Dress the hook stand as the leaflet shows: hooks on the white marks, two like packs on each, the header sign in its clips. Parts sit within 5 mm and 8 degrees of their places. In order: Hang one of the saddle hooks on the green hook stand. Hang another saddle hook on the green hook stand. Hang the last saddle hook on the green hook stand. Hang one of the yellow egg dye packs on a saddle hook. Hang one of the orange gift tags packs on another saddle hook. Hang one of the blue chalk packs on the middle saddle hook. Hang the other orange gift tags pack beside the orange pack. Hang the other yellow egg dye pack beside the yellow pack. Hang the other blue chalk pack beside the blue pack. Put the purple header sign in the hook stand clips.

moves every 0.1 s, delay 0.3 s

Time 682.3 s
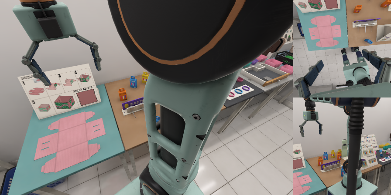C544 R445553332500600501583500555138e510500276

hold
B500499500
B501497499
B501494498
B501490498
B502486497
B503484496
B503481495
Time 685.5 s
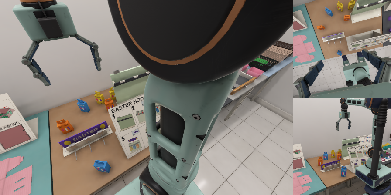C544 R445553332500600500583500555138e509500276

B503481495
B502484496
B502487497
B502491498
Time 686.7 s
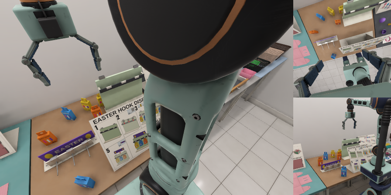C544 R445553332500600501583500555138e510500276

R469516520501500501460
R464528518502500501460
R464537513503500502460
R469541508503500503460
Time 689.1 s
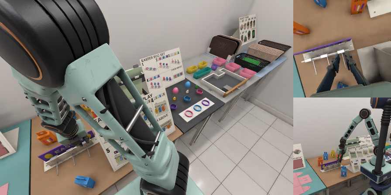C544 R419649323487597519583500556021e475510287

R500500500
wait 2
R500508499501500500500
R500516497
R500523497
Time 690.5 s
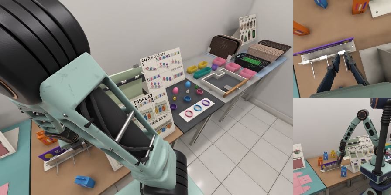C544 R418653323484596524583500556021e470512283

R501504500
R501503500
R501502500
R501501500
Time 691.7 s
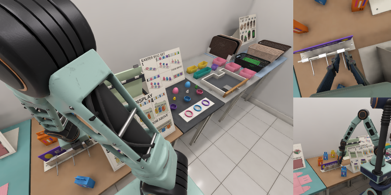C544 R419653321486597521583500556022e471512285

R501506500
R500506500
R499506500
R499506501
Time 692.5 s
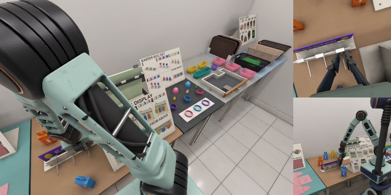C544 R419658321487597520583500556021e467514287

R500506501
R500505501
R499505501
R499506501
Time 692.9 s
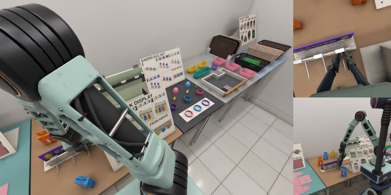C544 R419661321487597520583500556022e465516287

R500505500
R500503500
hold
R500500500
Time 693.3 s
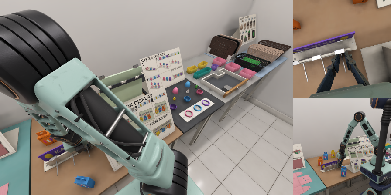C544 R419663322487597520583500556021e463517288

hold
R500500500500500500478
R500500500
hold
hold
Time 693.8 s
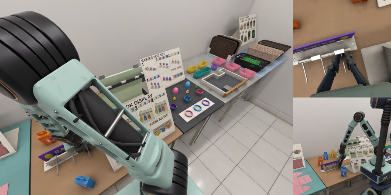C544 R419664322487597520583500556021e463518288

hold
hold
hold
hold
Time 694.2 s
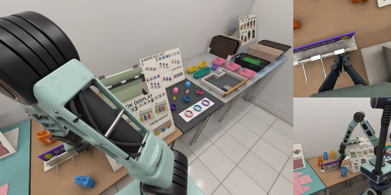C544 R419664322487597520583500556003e463518288

R500490500
R499477500
R497463502
R494455507
R489453517
R488456525
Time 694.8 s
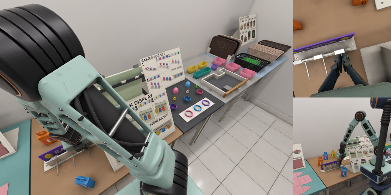C544 R419659322487597520583500556003e467515287

R493460533
R501464537
R509467539
R516469540500500500500
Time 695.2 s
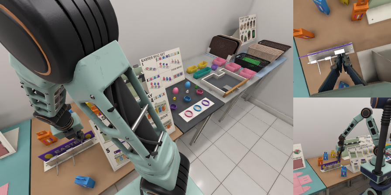C544 R415639328487597520583500556003e479508288

R522473539
R525475539
R528477539
R530479538
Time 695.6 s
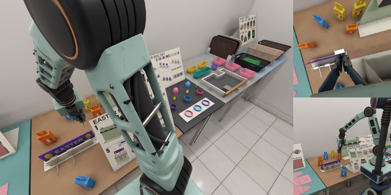C544 R419624345487597519583500556003e487506291

R533482537
R534483537
R535484536
R537485536
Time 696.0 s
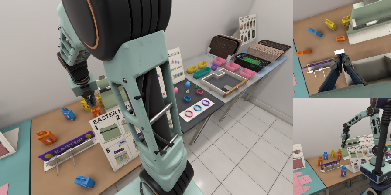C544 R431614362487597519583500556003e494505292

R537487535
R538488535500500500500
R538489534
R539491535
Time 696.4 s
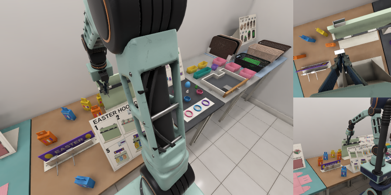C544 R447606378488597519583500556003e498505296

R539493535
R540495535
R540497536
R539501536
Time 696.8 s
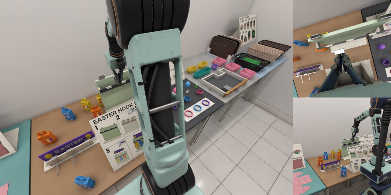C544 R464601393487597518583500556003e500506302

R534510534
R527518530
R515519518
R505515505
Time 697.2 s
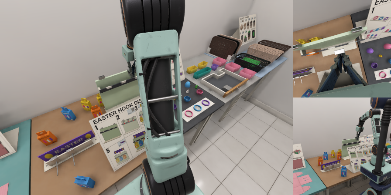C544 R482600409488598518583500556003e503510312

R500509500
R499505499
R499503500
hold
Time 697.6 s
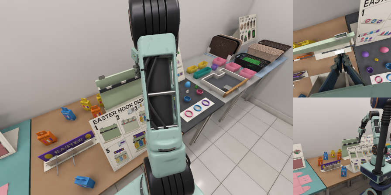C544 R489608417488598518583500556003e504515320

hold
hold
R499506502
R497513504
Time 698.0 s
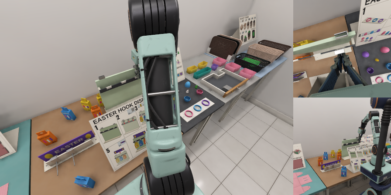C544 R489609417488597519583500556003e504515321

R496517504
R497515502500500499500
R499514500
R500513500
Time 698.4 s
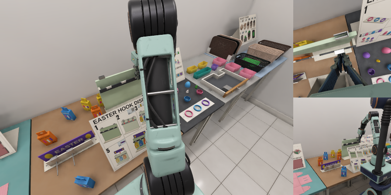C544 R488613418488598518583500556003e503516322

R500511500
R500509500
R500505500
hold
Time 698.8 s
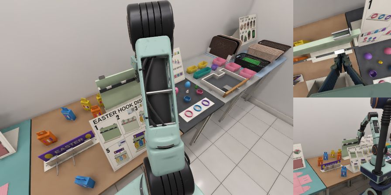C544 R488619419489598519583499556003e502518325

hold
R500500500500501500516
hold
hold
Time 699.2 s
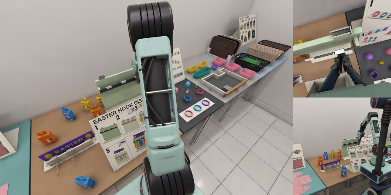C544 R488621419489598519583499556003e502518325

hold
hold
hold
R502488498
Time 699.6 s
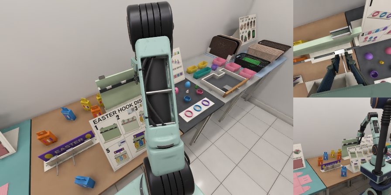C544 R488621419489598519583499555022e502518325

R502475494
R496467484
R487469474
R477480467
R469493462
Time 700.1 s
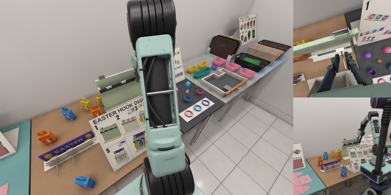C544 R488614417489598519583499555022e503516323

R465502461499499500500
R464506461
R463509461
R463511463
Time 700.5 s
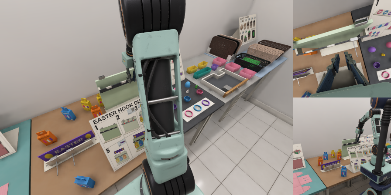C544 R477607402489597519583499555022e502509309

R463512463
R463513463
R464514463
R464514463
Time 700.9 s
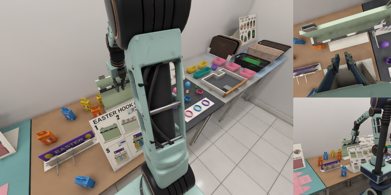C544 R461611385488597519583499556022e500505300

R464514463
R465514463
R465514462
R466514460
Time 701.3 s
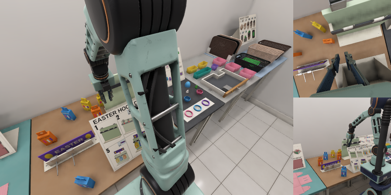C544 R445617369488597519583499556022e497504294

R468514460500500501500
R470514459
R472514457501500501500
R474514456
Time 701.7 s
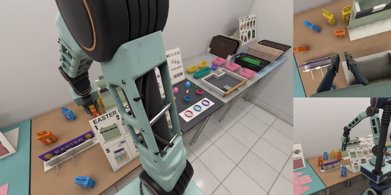C544 R429624351488597519583499556022e492505291

R476515455
R477517455
R478520456
R480524459
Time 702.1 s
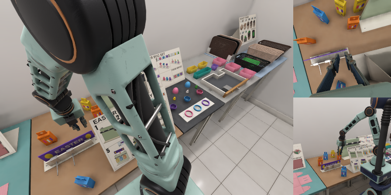C544 R417630332487597521583499556022e486506287

R483532466
R487536476
R492529488
R497518497
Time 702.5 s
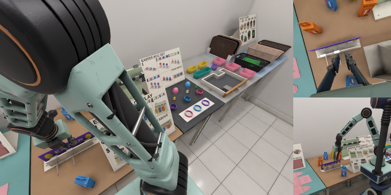C544 R408640314487597521583499556022e477509283

R499509501
R500505502
R500503501
hold
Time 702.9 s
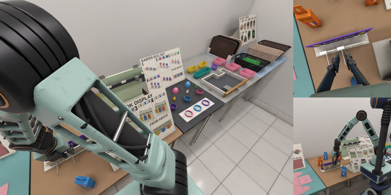C544 R405651309487597520583499556022e466514281

hold
hold
R499507501
R498515503500500501500
R498521504
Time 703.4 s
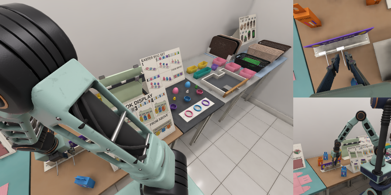C544 R405652309487597520583500556022e465515282

R498523503
R498519503
R499513502500499500500
hold
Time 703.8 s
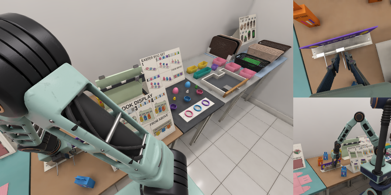C544 R404658311486597520583500556022e461518282

R499501500
hold
hold
R501500500500500500478
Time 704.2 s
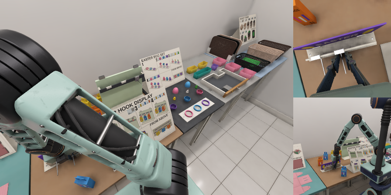C544 R404664311486597520582500557022e457521283

hold
R500500500
hold
hold
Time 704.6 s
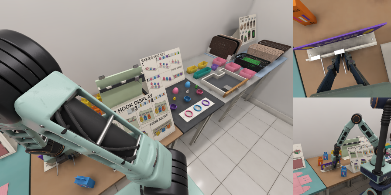C544 R404664311486597520582500557014e457521283

hold
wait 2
R500490500
R500479500
R501465503
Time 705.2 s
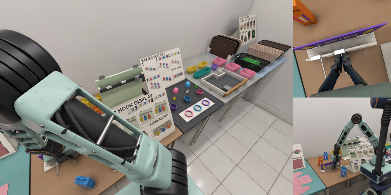C544 R404664311486597520582500557003e456521283

R504457508
R509457520
R516464531
R519471537
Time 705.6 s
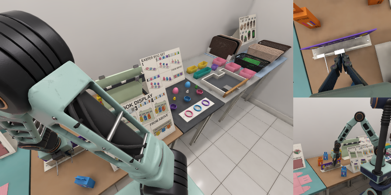C544 R404653312486597520582500557003e463517283

R521474539
R522475540
R522476540
R523477540
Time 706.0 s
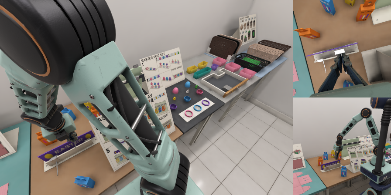C544 R411637326486597520582500557003e477509287

R524478539
R524477539
R524476539
R526477538
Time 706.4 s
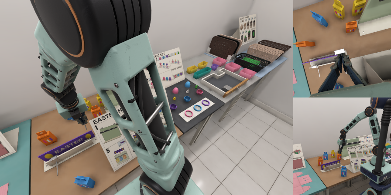C544 R421627343486597520582500557003e488506290

R527478538
R527478538500501499500
R527479538
R528479538
